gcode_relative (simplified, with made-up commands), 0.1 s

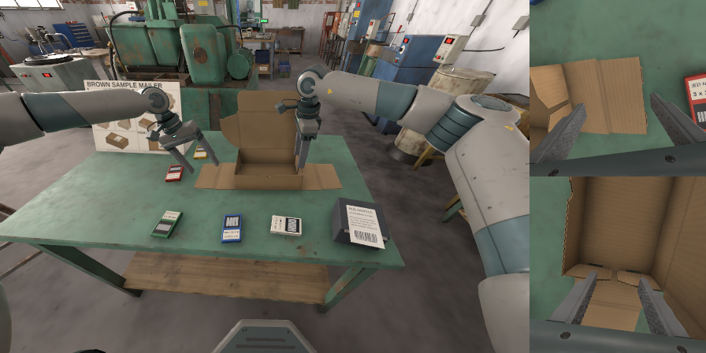R 660 -118 84, 1 0 -100, 100 4 1, 65. L 647 243 51, 0 -34 -94, -1 94 -34, 100. Base. Head 1 43. Camera 136 2 483, 73 1 -69, 2 -100 0

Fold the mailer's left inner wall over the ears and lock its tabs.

T1 G91 G1 X0.0 Y0.0 Z0.0 A0.0 B0.0 C0.0 S65.9
